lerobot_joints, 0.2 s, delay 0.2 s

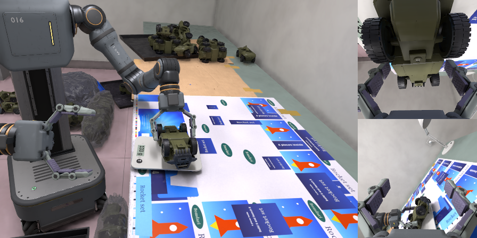R joints 46 -6 62 77 -53 167, 750 22 857, 56 82 7, 47 -25 -85, 106. L joints 24 27 102 36 -87 -13, 622 302 703, 58 -16 -80, 33 94 6, 106. Torso joints 435. Camera 1182 -78 1171, -71 49 -50, 52 85 9
{"right_j1.pos": 45.9, "right_j2.pos": -6.1, "right_j3.pos": 62.0, "right_j4.pos": 77.2, "right_j5.pos": -53.2, "right_j6.pos": 167.2, "right_grip.pos": 100, "left_j1.pos": 24.0, "left_j2.pos": 27.3, "left_j3.pos": 101.5, "left_j4.pos": 35.5, "left_j5.pos": -87.2, "left_j6.pos": -13.0, "left_grip.pos": 100, "t1.pos": 434.9}

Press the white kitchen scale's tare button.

{"right_j1.pos": 45.9, "right_j2.pos": -6.1, "right_j3.pos": 62.0, "right_j4.pos": 77.2, "right_j5.pos": -53.2, "right_j6.pos": 167.2, "right_grip.pos": 100, "left_j1.pos": 23.4, "left_j2.pos": 31.8, "left_j3.pos": 106.8, "left_j4.pos": 39.4, "left_j5.pos": -90.4, "left_j6.pos": -8.3, "left_grip.pos": 100, "t1.pos": 435.0}
